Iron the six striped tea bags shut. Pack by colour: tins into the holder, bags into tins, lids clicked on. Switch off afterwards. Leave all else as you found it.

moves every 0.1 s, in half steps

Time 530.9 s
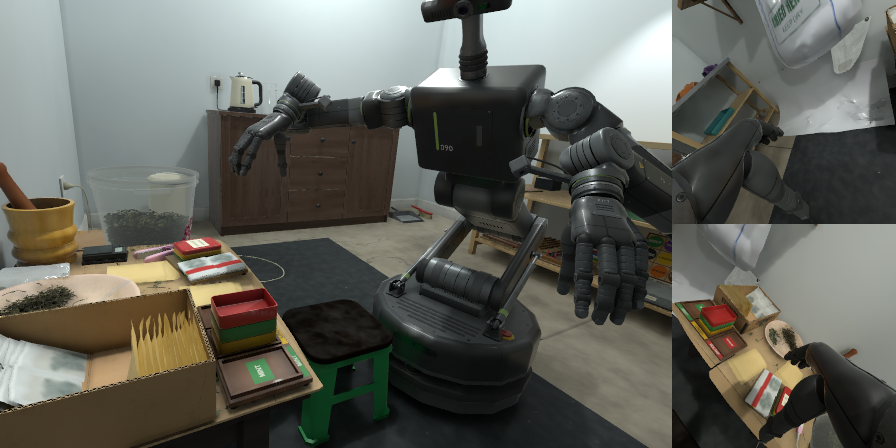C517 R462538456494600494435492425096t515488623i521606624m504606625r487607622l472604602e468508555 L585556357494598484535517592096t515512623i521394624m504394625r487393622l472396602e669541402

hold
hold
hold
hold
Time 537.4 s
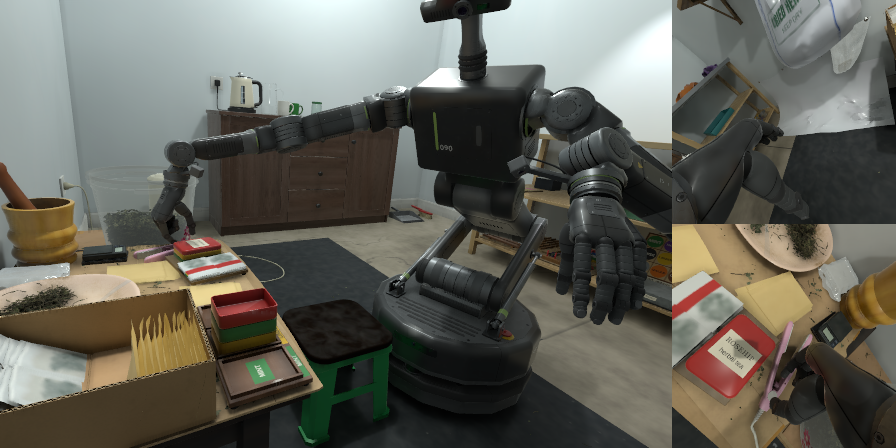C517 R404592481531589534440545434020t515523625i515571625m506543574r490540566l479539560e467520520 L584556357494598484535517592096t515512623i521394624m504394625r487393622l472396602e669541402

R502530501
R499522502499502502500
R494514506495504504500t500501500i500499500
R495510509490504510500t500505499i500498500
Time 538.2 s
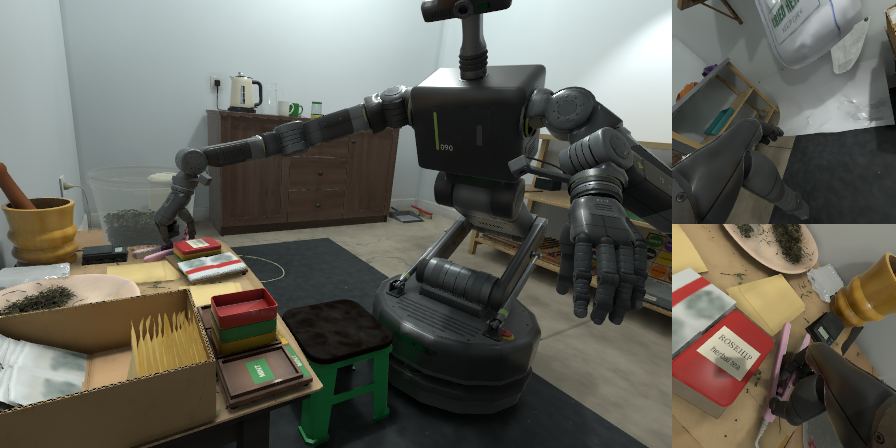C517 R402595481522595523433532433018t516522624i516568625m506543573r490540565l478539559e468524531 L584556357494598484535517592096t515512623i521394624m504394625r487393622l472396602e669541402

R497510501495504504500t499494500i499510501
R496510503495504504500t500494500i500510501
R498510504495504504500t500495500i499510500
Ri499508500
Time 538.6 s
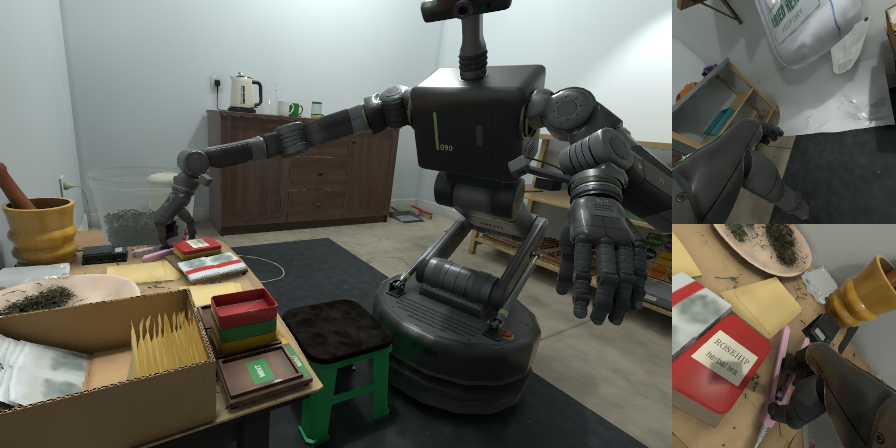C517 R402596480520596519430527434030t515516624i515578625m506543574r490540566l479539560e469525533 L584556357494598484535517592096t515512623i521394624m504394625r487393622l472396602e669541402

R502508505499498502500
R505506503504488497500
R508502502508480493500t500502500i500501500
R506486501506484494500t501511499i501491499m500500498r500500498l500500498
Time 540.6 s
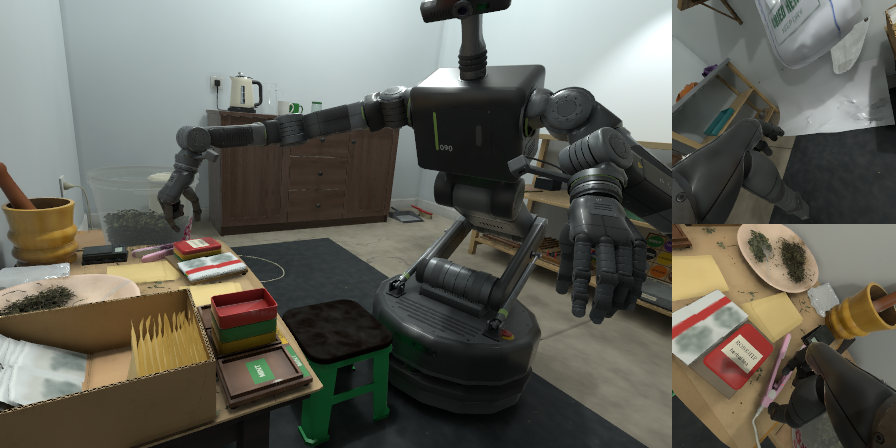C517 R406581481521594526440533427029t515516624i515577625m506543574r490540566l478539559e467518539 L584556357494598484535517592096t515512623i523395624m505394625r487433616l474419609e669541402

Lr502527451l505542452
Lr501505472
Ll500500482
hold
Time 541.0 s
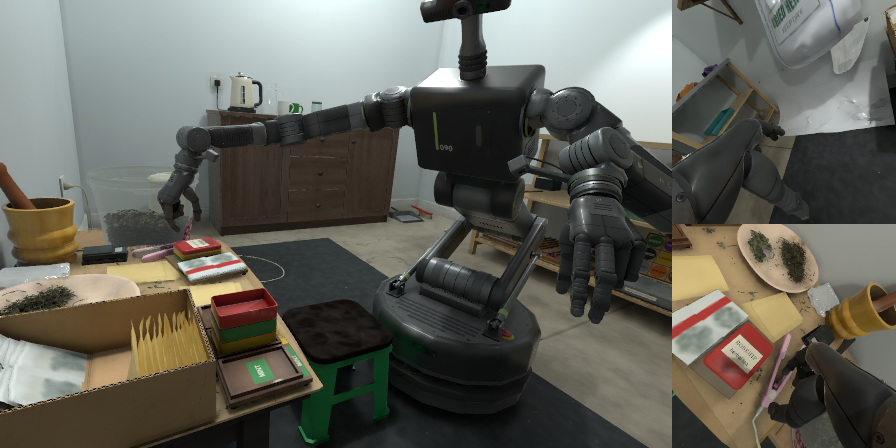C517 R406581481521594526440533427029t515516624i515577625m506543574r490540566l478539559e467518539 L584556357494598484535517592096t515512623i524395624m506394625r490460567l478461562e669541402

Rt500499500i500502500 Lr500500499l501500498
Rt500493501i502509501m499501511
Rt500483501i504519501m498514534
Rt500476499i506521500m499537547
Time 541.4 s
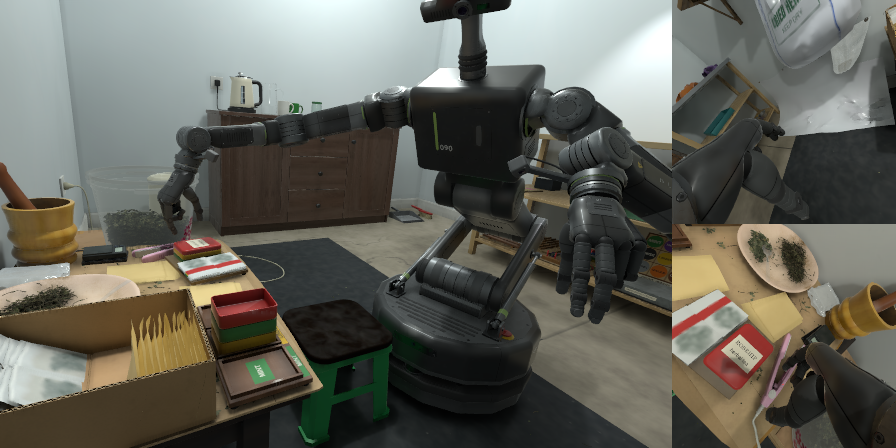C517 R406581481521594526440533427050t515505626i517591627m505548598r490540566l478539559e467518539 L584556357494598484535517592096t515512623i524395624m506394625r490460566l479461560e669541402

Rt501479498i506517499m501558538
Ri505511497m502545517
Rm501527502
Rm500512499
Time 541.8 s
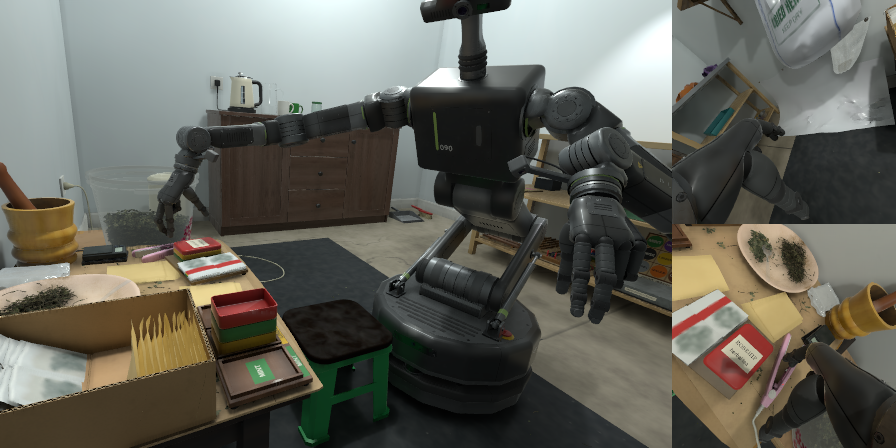C517 R406581481521594526440533427096t515488623i523602626m506601625r490540566l478539559e467518539 L584556357494598484535517592096t515512623i524395624m506394625r490460566l479461560e669541402

Rt500499500
hold
hold
R498500499498514504500t500505501i501497500m500494500
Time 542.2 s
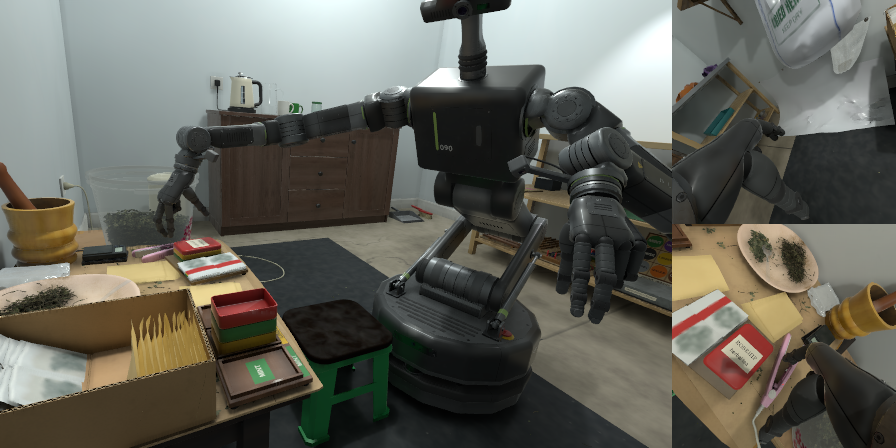C517 R406581481521594525439533428096t515488623i523601626m506606625r490540566l478539559e467518539 L584556357494598484535517592096t515512623i524395624m506394625r490460566l479461560e669541402

R496502498498528508500t500511502i501491500m500488500
R494502499497536510500t500514501m500488500
R494502499499536511500t500512500m500488500
R494502499499536511500t500507500i500494499m500488500
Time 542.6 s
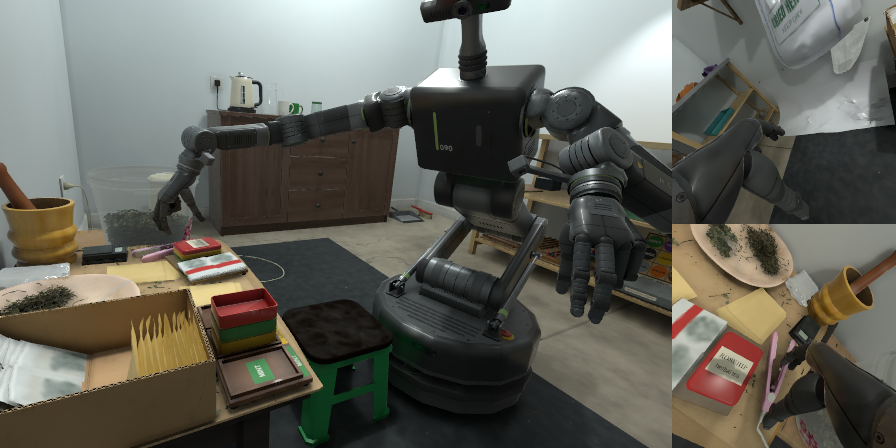C517 R405581480520596519420527446074t515503627i524592626m506591625r490540566l478539559e467518542 L584556357494598484535517592096t515512623i524395624m506394625r490460566l479461560e669541402

R496502498497536510500i500490499m500488500
R496502500497536510500t499502498i500489500m500495500
R494502499499536511500t499508499i500496500m500495500
R495502497499536511500t500503500i500498500
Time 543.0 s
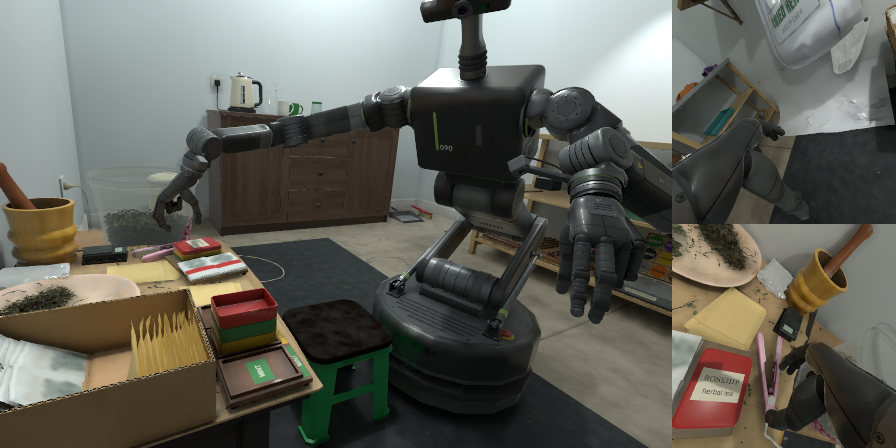C517 R403581480516598512407519469059t515508624i524582626m506582625r490540566l478539559e467519543 L584556357494598484535517592096t515512623i524395624m506394625r490460566l479461560e669541402

R495502497499536511500t501516499i499492499m500490498r500501499l501500499
R496502498499534511500t500503500i500498500m500499500r500500501l501500500
R496502498497536510500t500510500i500495500m500496500r500501500
R494502499497536510500t500497500i500503500m500504501r500500501l500500501e499500486
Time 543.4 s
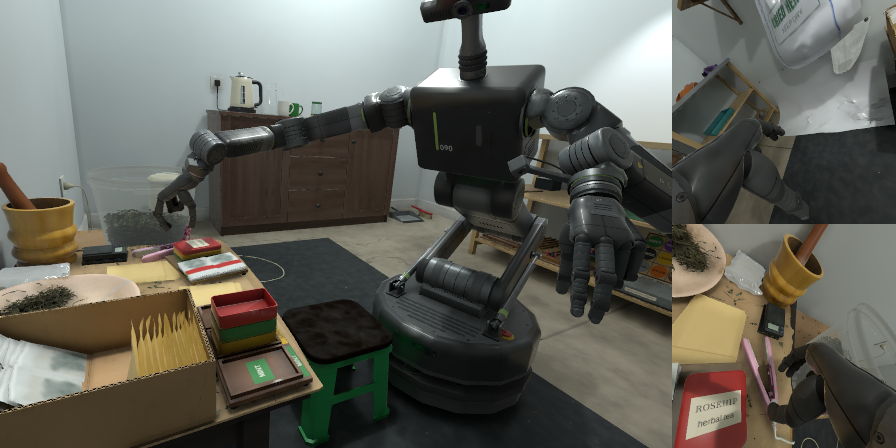C517 R402582479512599506401512494046t515517624i524577625m506577625r490540566l479539559e468520541 L584556357494598484535517592096t515512623i524395624m506394625r490460566l479461560e669541402

R494504499499536511500
R495502497499536511500t500496500
R497504496500534509500
R496502498499536511500
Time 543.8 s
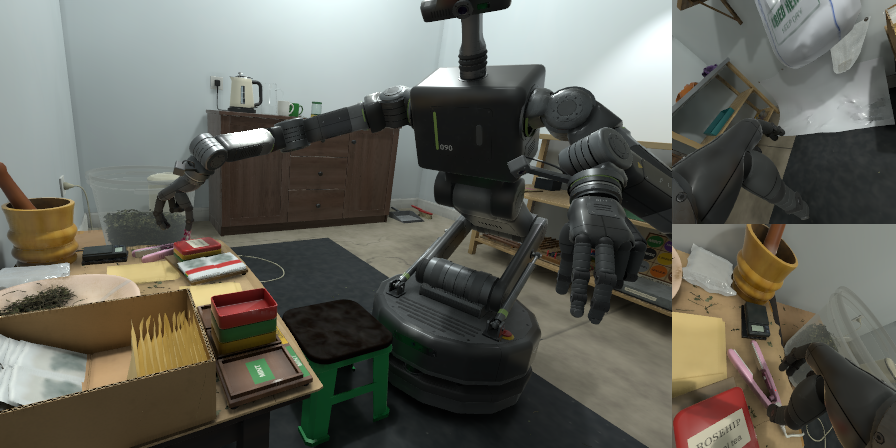C517 R400582478506600503402505520052t515513624i523580625m506580625r490540566l479539560e468521537 L584556357494598484535517592096t515512623i524395624m506394625r490460566l479461560e669541402

R496502498497536510500
R496502500497536510500
R495502497499534511500
R495502497500536509500
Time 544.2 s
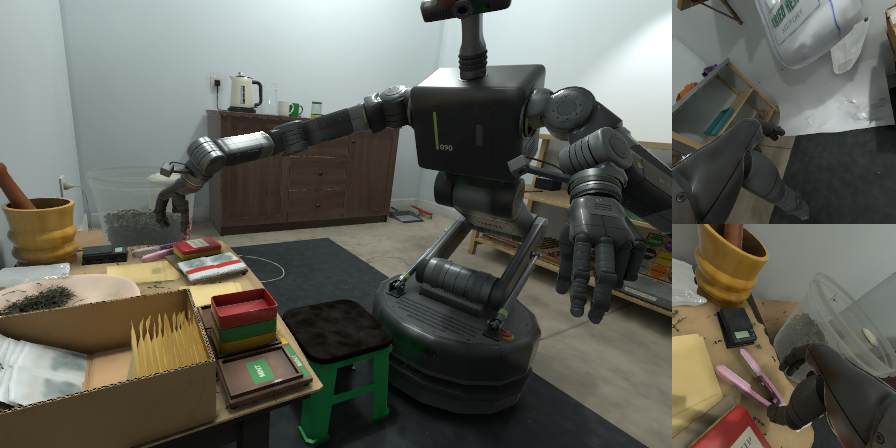C517 R399583477498600501411498545052t515513624i523580625m506580625r490540566l479539560e468523531 L584556357494598484535517592096t515512623i524395624m506394625r490460566l479461560e669541402

R495502497500534509500
R496502498498526508500
R498502499499518506500
hold
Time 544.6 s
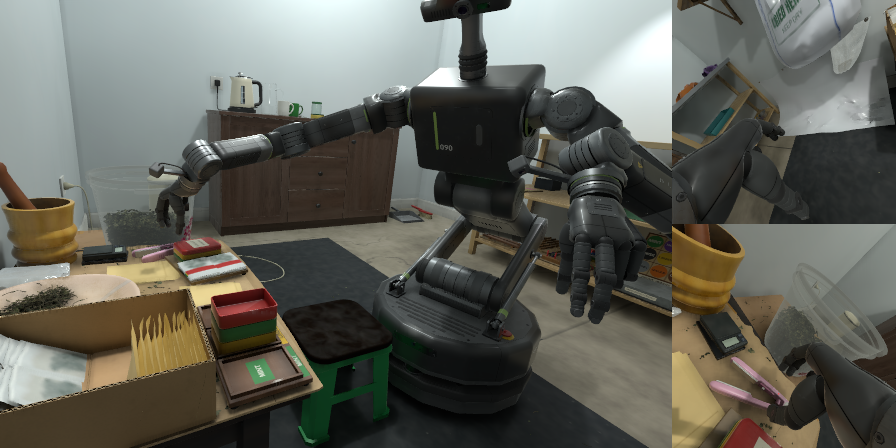C517 R398583477494600500420495560052t515513624i523580625m506580625r490540566l479539560e469525525 L584556357494598484535517592096t515512623i524395624m506394625r490460566l479461560e669541402

hold
hold
hold
R502526501
R502552501500502500500
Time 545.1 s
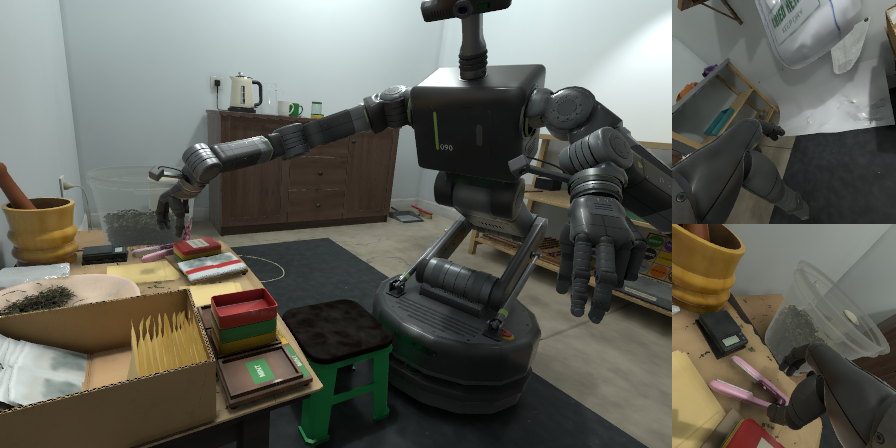C517 R398586477494600500421495561052t515513624i523580625m506580625r490540566l479539560e469525524 L584556357494598484535517592096t515512623i524395624m506394625r490460566l479461560e669541402

R502562501e507516479
R500552500
R499538502
R502530501
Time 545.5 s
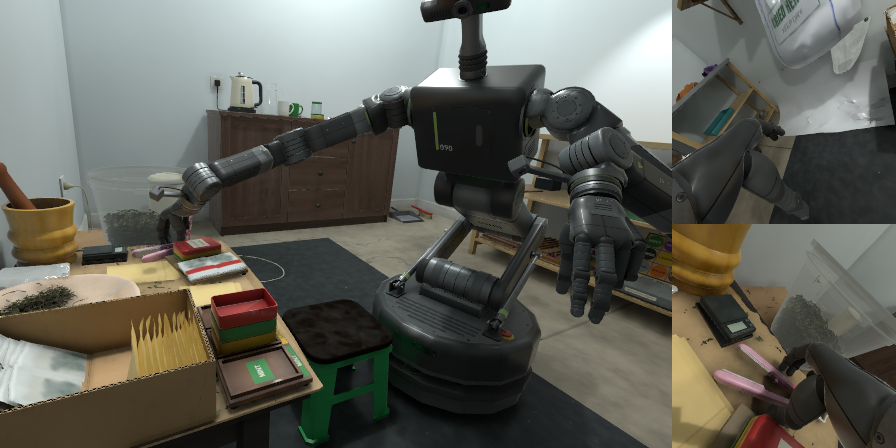C517 R398597477494600501421495561052t515513624i523580625m506580625r490540566l479539560e471529520 L584556357494598484535517592096t515512623i524395624m506394625r490460566l479461560e669541402

R502516501
hold
hold
Rt500506500i500495500m500495500
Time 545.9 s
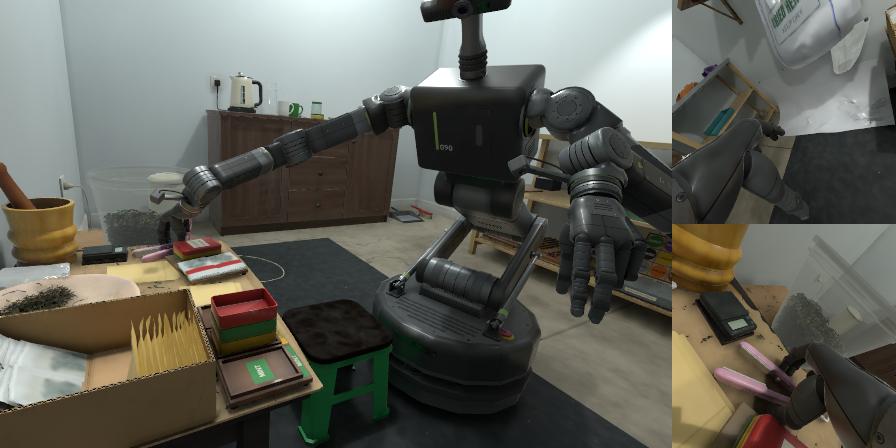C517 R398598477494600500421495561052t515514624i523580625m506580625r490540566l479539560e471530519 L584556357494598484535517592096t515512623i524395624m506394625r490460566l479461560e669541402

hold
Rm500495500
Rt500505500i500496500m500495500
Ri500501500m500496500
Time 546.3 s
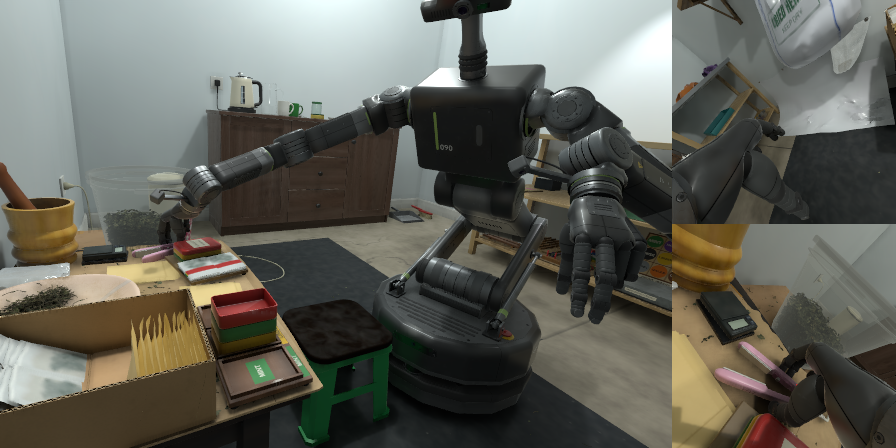C517 R398598477494600500421495561042t515518625i523575625m506573625r490540566l479539560e471530519 L584556357494598484535517592096t515512623i524395624m506394625r490460566l479461560e669541402

Rt500501500
Rt500504499i500499500m500499499r500500499l500500499
Rr500500497l500500498
Rt500505499i500497500l501500497
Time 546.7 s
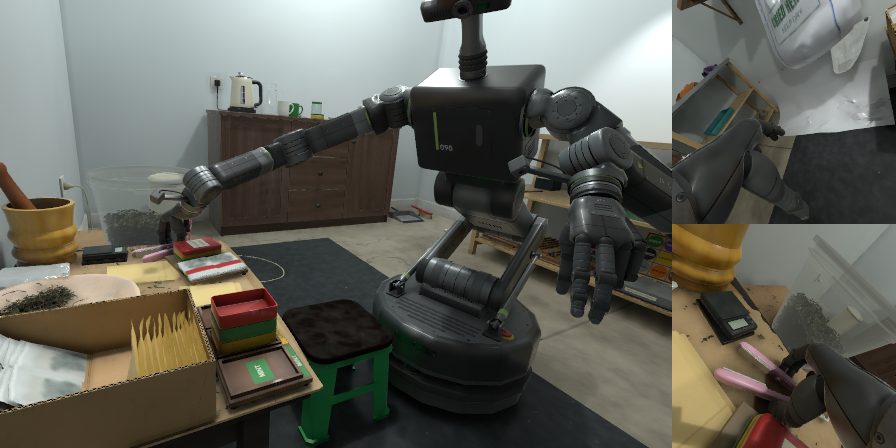C517 R398598477494600500421495561041t515519624i524575625m506573625r490540564l478539558e471530519 L584556357494598484535517592096t515512623i524395624m506394625r490460566l479461560e669541402

Rm500498500r500500497
Rr500501498l501501498
Rr500501498
Rl500501499
R499488502 Lt500495501i500509501m500506500
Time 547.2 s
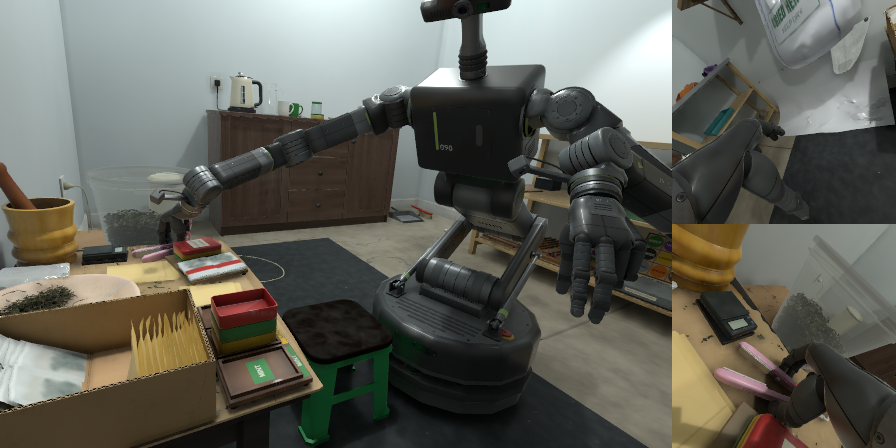C517 R398598477494600500421495561040t515519624i524575625m506573625r490541562l479540556e471530519 L584556357494598484535517592096t515512623i524395624m506394625r490460566l479461560e669541402

R499466502 Lt500489501i500514501m500511500
R502446501 Lt500489501i500514500m500512500
R505442503 Lt500487500i500511500m500512500
R516446509503496504500 Lt500488500i500512500m500512500
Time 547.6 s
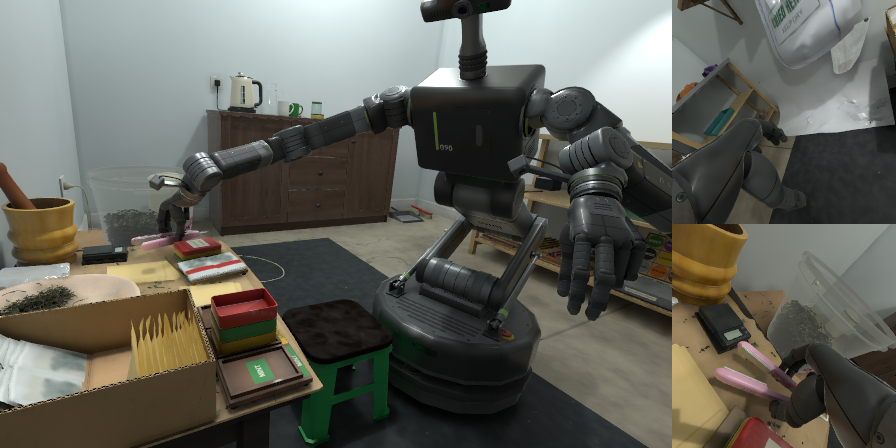C517 R398588477493600500421495561040t515519624i524575625m506573625r490541561l479540556e470527523 L584556357494598484535518592076t515500624i524411625m506407625r490460566l479461560e669541402

R530448516506486510500 Lt500487500i500513500m500512500
R544452524510478515500 Lt500487500i500510500m500512500
R556454531513476518500e498476583 Lm500505500
R563456535513474521500 Lt500497500m500505500
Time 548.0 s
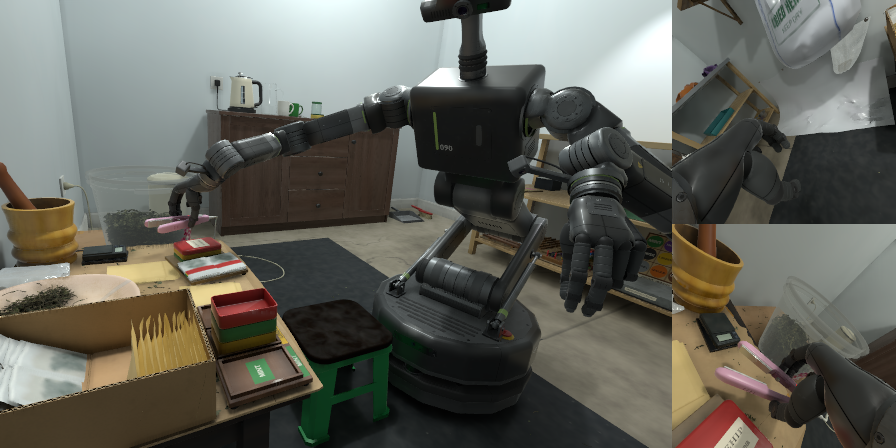C517 R406578482483598505415482549040t515519624i524575625m506573625r490541561l479540556e468523539 L584556357494598484535517592047t515484624i524424625m506421625r490460566l479461560e669541402

R565456536513472521500 Lt500498500m500503500
R566458534512472520500 Lt500494499i500504499m500505499r500500499l500499499
R566458534513472521500 L501502498t500499500i499500500m500502500
R556464531511476517500 Lt500493499i500503499m500504499l500500499
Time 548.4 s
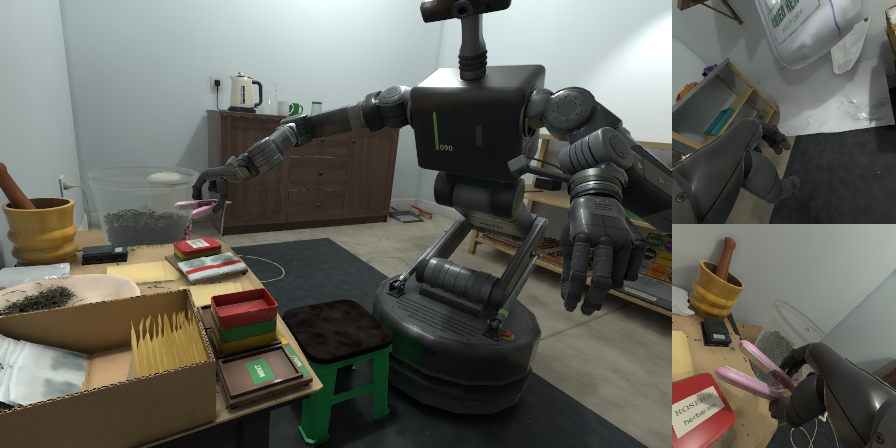C517 R419568490465593509411464529040t515519624i524575625m506573625r490541561l479540556e470517555 L584556357494598484535517592040t515480624i524426625m506425625r490460566l479461559e669541402

R540474522509484512500 Lt500502500i500498500m501499500l500500501
R523486513505490507500 Lr500500501
R509496505 Lm500498501
R504500502
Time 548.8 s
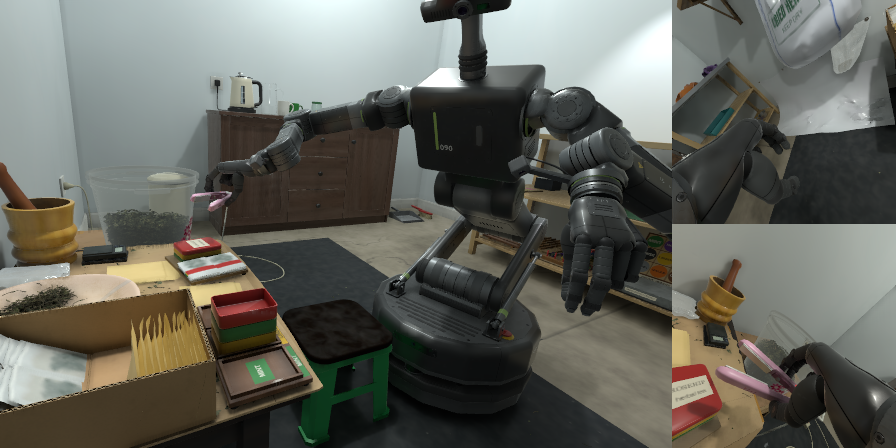C517 R425564493459591509412458520040t515519624i524575625m506573625r490541561l479540556e471514561 L584556357494598484535517592042t515482624i524425625m507424625r490460566l478461560e669541402

hold
hold
Ll500500499
hold
Rt501504500r500500499l500500499
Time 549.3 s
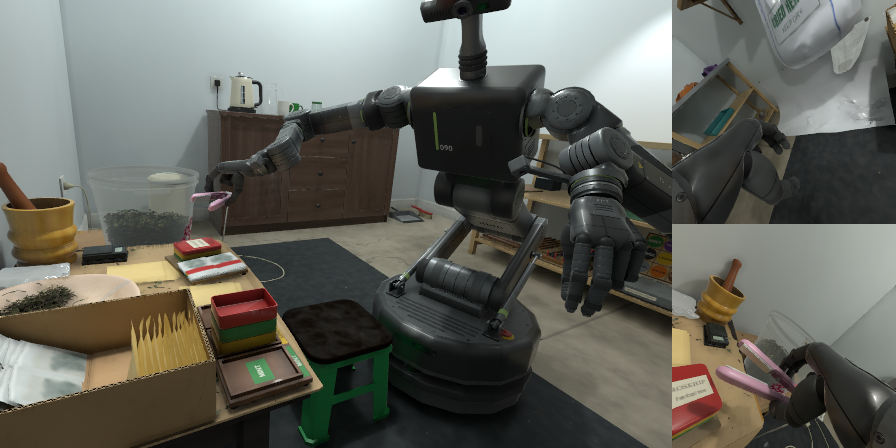C517 R425564493459591509411458520040t515519624i524575625m506573625r490541561l479540556e471514561 L584556357494598484535517592043t515482624i524425625m506424626r490460566l478461560e669541402

hold
hold
hold
hold
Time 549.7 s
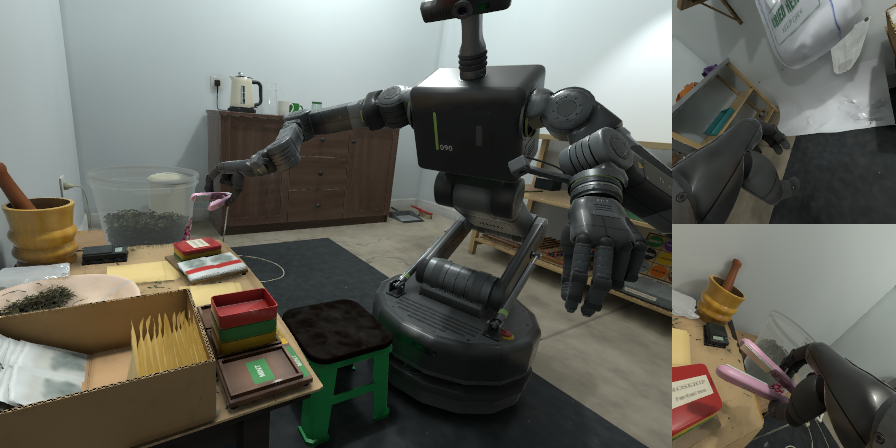C517 R425564493459591509411458520041t516519624i524575625m506573625r490541560l479540555e471514561 L584556357494598484535517592043t515482624i524425625m506424626r490460566l478461559e669541402

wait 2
R501500498
R500500496 B500500498
R502500492 B500500497
R503500490500498500500 B500500495
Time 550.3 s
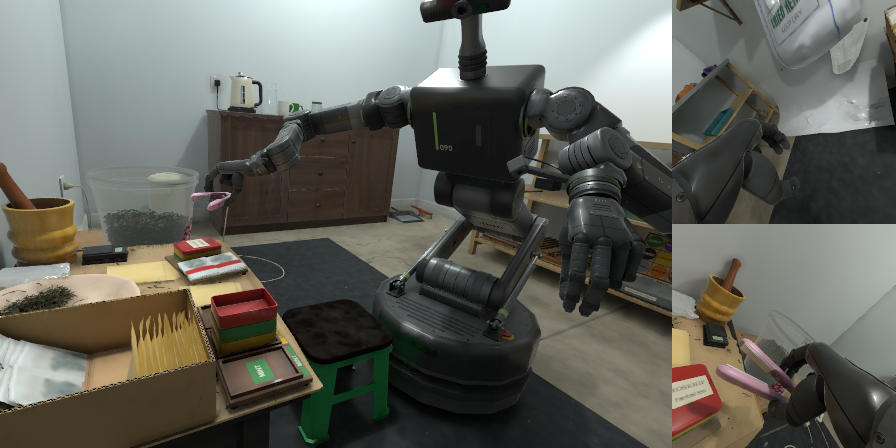C517 R424564493459591509412458520041t516519624i524575625m506573625r490541560l479540555e471515561 L584556357494598484536517592043t515482624i524425625m506424626r490460566l478461559e669541402

R503500486500496500500 B500500494
R503500481 B500500493
R504500480500496500500 B500500492
R504500477 B500500491
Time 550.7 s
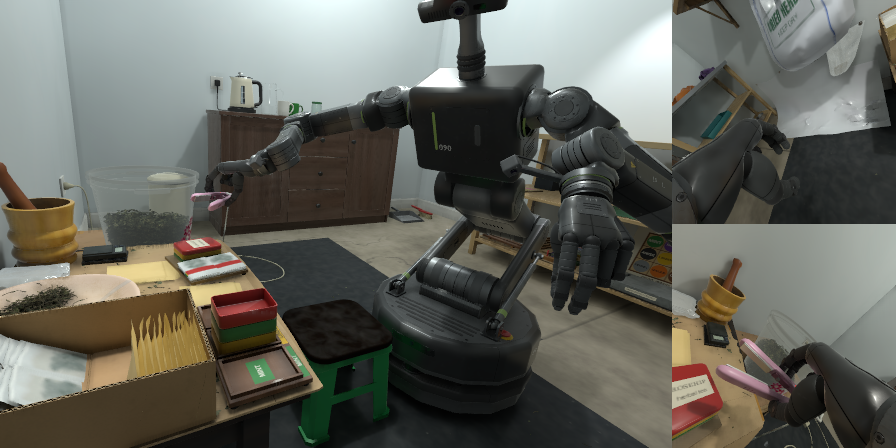C517 R425564493459591509411458520041t516519624i524575625m506573625r490541560l479540555e472516561 L580556357493598484538517591043t515482624i524425625m506424626r490460566l478461559e666541401

R503500474500496500500e493504480 B500500490
R505500471500496500500e492504477 B500500489
R507500467500494500500 B500500487
R508500465499494502500 B500500486
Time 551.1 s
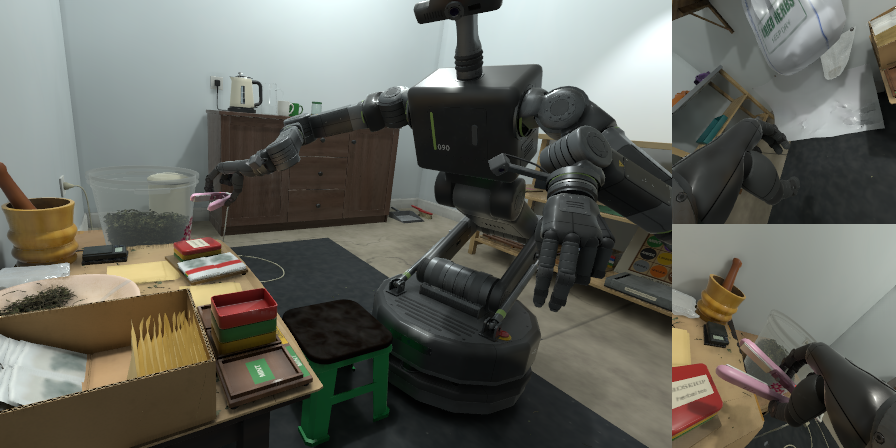C517 R425564493459591509411458520041t516519624i524575625m506573625r490541560l479540555e472518561 L575556359493598484541517590043t515482624i524425625m506424626r490460566l478461559e662541399

R506500464499494502500 B500500485
R508500461500494500500 B500500484
R507500458500494500500 B500500484
R508500456500492500500 B500500483
